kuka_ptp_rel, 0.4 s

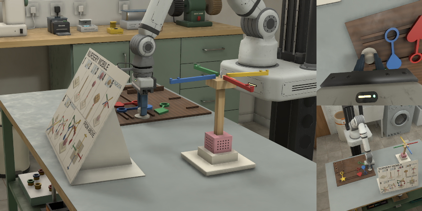R joints -1 44 110 0 26 14, 563 13 833, 0 0 -100, -21 -98 0, 28. Torso joints 538. Base. Camera 1359 1547 1338, -47 -84 -27, -87 49 1

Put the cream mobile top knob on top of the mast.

PTP_REL {A1 -3.75, A2 -5.23, A3 -2.41, A4 0.11, A5 7.60, A6 -5.10}
GRIP(17.7)
